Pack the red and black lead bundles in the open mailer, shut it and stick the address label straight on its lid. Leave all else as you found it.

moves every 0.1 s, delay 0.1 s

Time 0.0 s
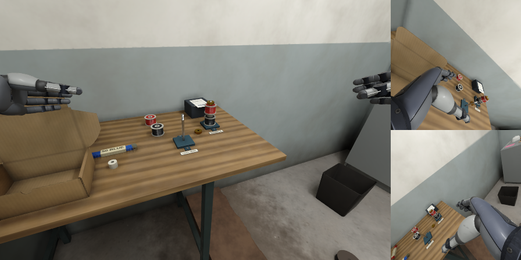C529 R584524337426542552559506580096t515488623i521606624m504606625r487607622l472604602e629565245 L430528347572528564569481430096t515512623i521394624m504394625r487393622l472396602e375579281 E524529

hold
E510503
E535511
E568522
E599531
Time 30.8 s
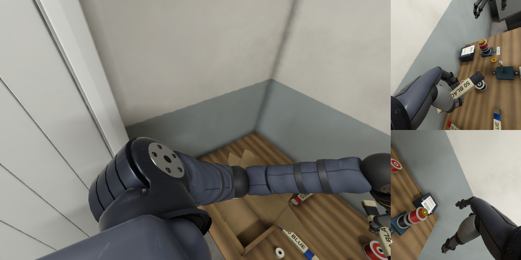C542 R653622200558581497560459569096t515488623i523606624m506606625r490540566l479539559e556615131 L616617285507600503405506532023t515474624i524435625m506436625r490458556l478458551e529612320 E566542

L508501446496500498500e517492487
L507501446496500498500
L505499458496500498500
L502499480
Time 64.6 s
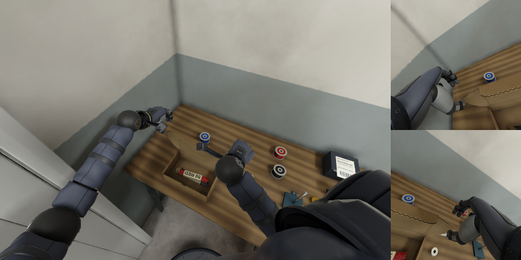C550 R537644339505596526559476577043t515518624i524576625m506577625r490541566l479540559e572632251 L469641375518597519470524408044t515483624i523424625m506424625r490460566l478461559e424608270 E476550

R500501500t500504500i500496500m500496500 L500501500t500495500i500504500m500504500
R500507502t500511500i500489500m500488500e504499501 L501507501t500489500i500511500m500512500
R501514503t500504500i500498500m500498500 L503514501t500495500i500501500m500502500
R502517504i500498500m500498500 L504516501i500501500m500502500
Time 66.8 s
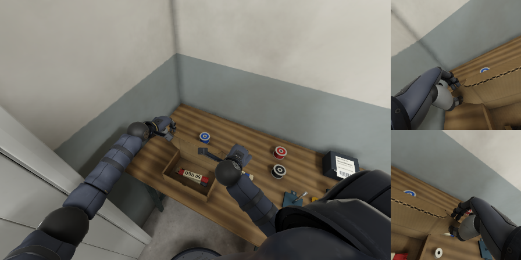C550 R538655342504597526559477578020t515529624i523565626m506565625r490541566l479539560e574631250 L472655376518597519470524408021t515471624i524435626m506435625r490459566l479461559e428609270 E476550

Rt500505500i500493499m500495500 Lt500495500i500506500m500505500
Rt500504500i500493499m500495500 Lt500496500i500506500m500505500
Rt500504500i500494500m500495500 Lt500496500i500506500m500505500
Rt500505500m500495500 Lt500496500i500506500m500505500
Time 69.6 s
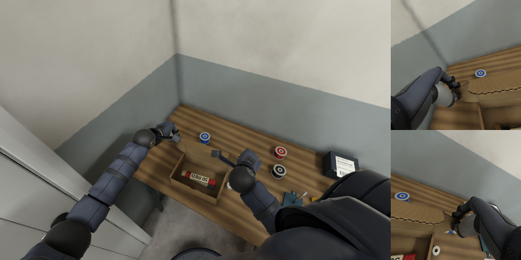C550 R545656337495595530567481572000t514539623i523551625m506554625r490542556l478541551e580627242 L478655368527595515488519402000t514461624i524449625m506446625r490458556l478459551e429615265 E476550

R492503494502508511500e496500494 L502503489493492491500
R490503495502508511500e502499501 L504503489493492491500t505484494r500499500
R488502496501508509500t506513495m499491495r499501500l500501499e501501507 L507502489494492494500
R486501498500508507500e496504512 L510502489496492497500t508485495m499509496
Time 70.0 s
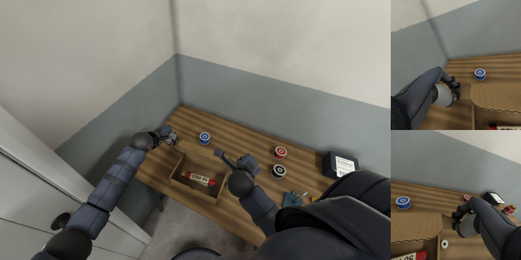C550 R542657335485593535578489562000t511541623i523551625m507555625r490542556l478541551e578627238 L477656364536593511503511401000t511460623i524449625m506445625r490458556l478459551e430618261 E476550

R486501499499508505500e491507513 L512502489496493498500
R486501500499507504500t508511496i499493497m499489495e488507512 L512502489496494498500t510485494i497509496m499510495
R489501501499504503500e491505508 L510501492497496498500
Re495502504 L507501496499499499500t509485494i496512495
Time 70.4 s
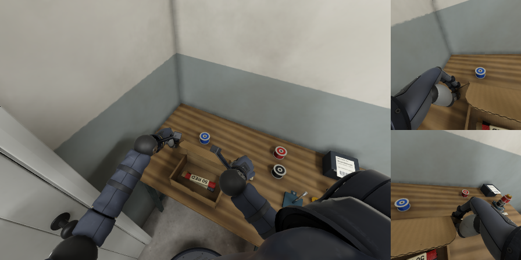C550 R538657334484592535585494553000t512541622i524551625m506556625r490543556l478542551e576629242 L479656361537592510514506401000t513460623i525448626m505446625r490457556l478459551e433621258 E476550

R495501501500500501500
Rt509511496m499488494 Lm500507497
hold
R496501501
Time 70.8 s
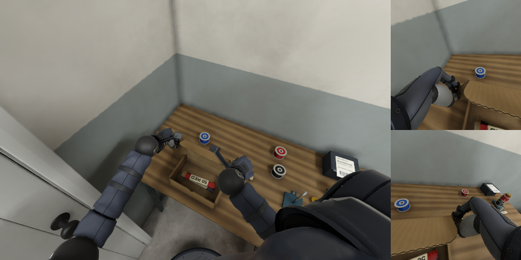C550 R537657334484592536585495552000t512541623i524551625m506556625r490543556l478542551e575630243 L480656360537592511515505401000t515460624i524447626m505447625r490457556l478459551e433621257 E476550

hold
R496501500500500501500 L506501498
R495501496500502501500t510511497i497493497e499500502 L507502498499503500500
R494501493500503501500e500500503 L508502497499504500500
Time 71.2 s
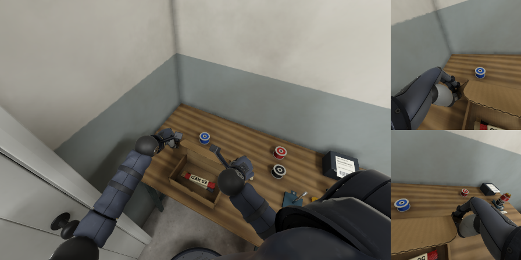C550 R537657334484592536586495551000t513541623i524551625m507556625r490543556l478542551e575630243 L480656360537592510515505401000t515460624i525447626m505448625r490457556l478459551e433621257 E476550

R493502492500504501500e500501503 L508502496500504499500
R494502492499504501500e498501502 L508502496500505499500
R494502492499504501500e495501499 L507502496499505500500t505484494m500505498
R495502493500503501500 L507502497499504500500
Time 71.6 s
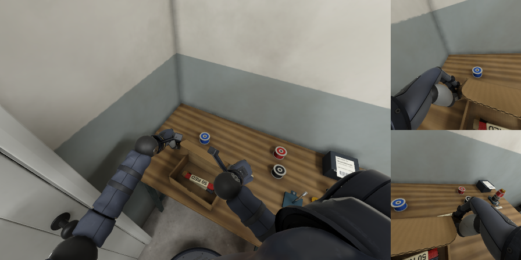C550 R536657330486592536589495546000t515540624i523552625m506555625r490543556l478542551e575630243 L481657360538592508509505401000t516461624i525446626m505449624r490457556l478459551e433621257 E476550

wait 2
R497502501 Lt503483493m500503498
hold
R497501502500499499500 L504501499501503500500
R498500503499497496500 L504499503504507502500
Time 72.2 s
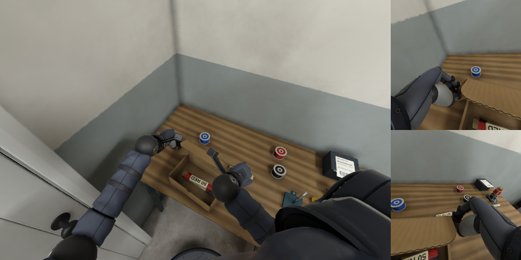C550 R536657328487592537590496544000t515540624i523552625m506555625r490543556l478542551e574630242 L482657359538592507508505400000t516461624i525446626m506449624r490457556l478459551e433620258 E476550

R500499506499495493500 L503497507506509504500
R501499511499494492500 L501497510506510504500
R501499514499493493500 L500497510506509504500t503484494i496515494
R501500515499492493500 L499498510506508505500t502484494i495516493
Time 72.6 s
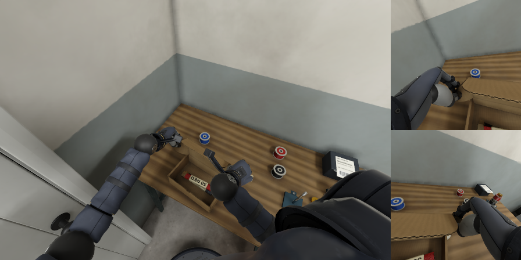C550 R536657330493593535586488549000t515540624i523552625m506555625r490543556l478542551e575630246 L482656362535593510497512401000t516460624i525446626m506449624r490457556l478459551e430618260 E476550

R502500515498491493500 L499498510505508505500
R502500516497490494500 L499498510504507506500
R503500516497489494500 L498499510503505506500i499514494
R503500515497488494500t506513495i499493497 L498499509503504506500
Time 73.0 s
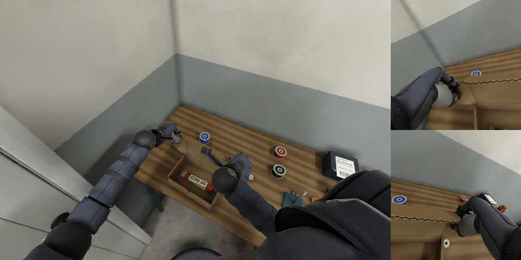C550 R538656336497595532578482560000t516540624i523552625m506554625r490543556l478542551e578630252 L481655367529595513485518403000t515460624i521447626m506448625r490457556l478459551e429615264 E476550

R502500514497487494500e516494518 L498499507503503506500
R500500512497486494500e517493517 L497499503504502506500
R499500509498488495500e513494513 L497499500504502504500
R499500505500494497500t504513495 L499499499502501502500t501484494i495514494
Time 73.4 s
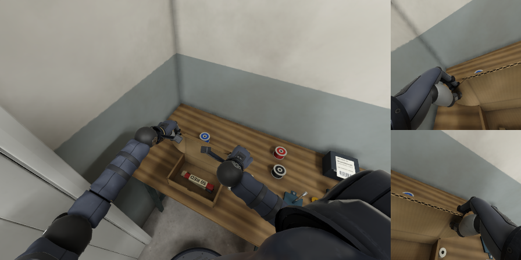C550 R539656342500596527562479575000t517540624i523552625m506554625r490543556l478542551e585627259 L479655370521596517479521405000t516461624i525448626m506448625r490457556l478459551e429613266 E476550

hold
hold
R500500500500500500500
hold
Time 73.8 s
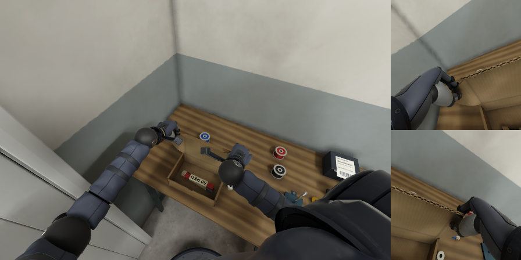C550 R539656343501596527557477579000t517539624i523552625m506553625r490543556l478542551e587626261 L479655370520596518478522405000t516461624i523447626m506448625r490457556l478459551e429613266 E476550

hold
Rt502508497i499495498m499494497 Lt501490497i499508497m500502499
Rt500501500i500499500m500499500 Lt500498500i500501500m500501500
Rt500499500i500501500m500501500 Lt500501500i500499500m500499500
Rt500498500i500503500m500503500 L500500499t500502500i499498500m500497500
Rt501497500i500504500m500504500 Lt500503499i500497499m500496499
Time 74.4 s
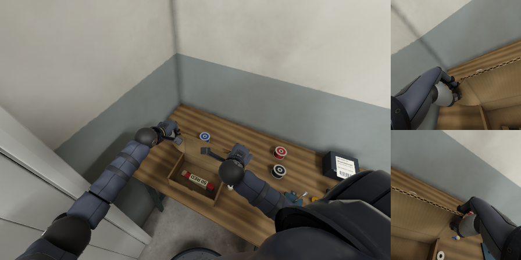C550 R539656343501596527558477579001t516538624i524553625m506555625r490543556l478542551e587626261 L479655370520596518478522405001t515462625i523446626m506447625r490457556l478459551e429613266 E476550

Rt500494500i500508500m500507500r500499501l500499501 Lt500506500i500492500m500493500r500501501l500501501
Rt499494500r500498504 Lt500507500i500491499m500493500r500503503l501502503
Rt499496500i500505500r500499503l501498505 Li500494500r500502506l501502505
Rt499498500r500499507l501499503 Lt500501500
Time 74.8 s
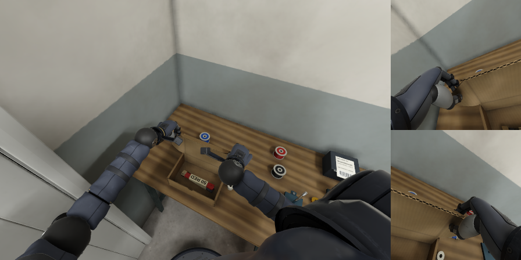C550 R538656343501596527558477579013t516533624i524560625m506561625r490542557l478541551e587626261 L479655370520596518478523405013t515468624i523439626m506440625r490459557l478460552e429613266 E476550

Rr500499505l501499506 Li501500500r500500503
R502499498r500499505 L499500500r500500502l500500502
R508498494499500500500l500499504 L497500499498498498500r500500502
R513498491498500500500r500500502 L495499498496496497500r500500502l500500502
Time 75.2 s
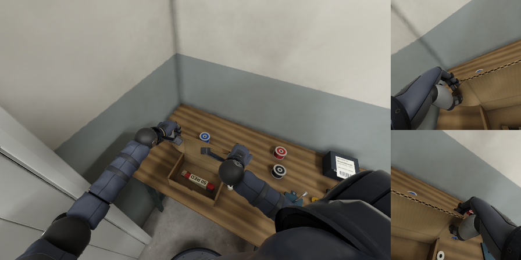C550 R539656343501596527558477579016t516531624i524562625m506562625r490540564l479540558e587626260 L479655370520596518478522405016t515469624i524437625m506438625r490460562l479461556e429613266 E476550

R515497490497500500500 L495499498495496497500r500500502
R513497491 L496499499496497497500r500500502l500500502
L498500499r500500502
hold
